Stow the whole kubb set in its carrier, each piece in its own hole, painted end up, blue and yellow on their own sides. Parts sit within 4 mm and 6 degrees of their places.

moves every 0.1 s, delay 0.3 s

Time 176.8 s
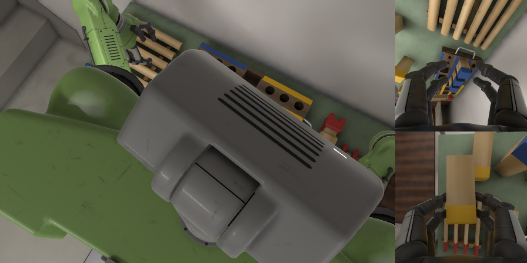C572 R603771292496596471412511546042t518471646i518529646m482529646r482471646e554710252 L455744395536593507517486598052t519534646i518466646m482466646r482534646e455703319

R475482548521501484500
R472484546523500484500
R470485543525500485500
R468486540527499485500
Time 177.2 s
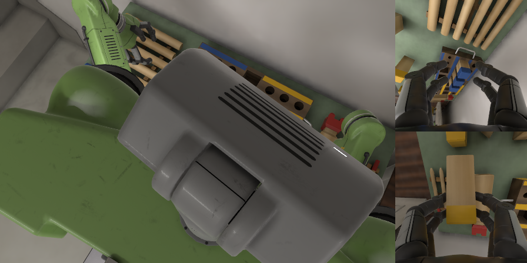C572 R596765311515599492416517551042t518471646i518529646m482529646r482471646e551712249 L455744395536593507517486598052t519534646i518466646m482466646r482534646e455703319

R467487537529498486500
R466488534530497487500
R467490532531496489500
R469492529531494490500
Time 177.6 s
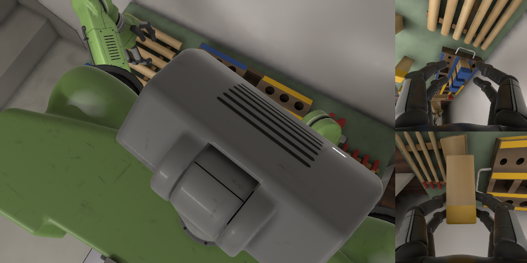C572 R582758332539587530420516557042t518471646i518529646m482529646r482471646e548717238 L455744395536593507517486598052t519534646i518466646m482466646r482534646e455703319

R474500524527493492500
R479510518522493495500
R486518511514495497500
R493519504507497499500
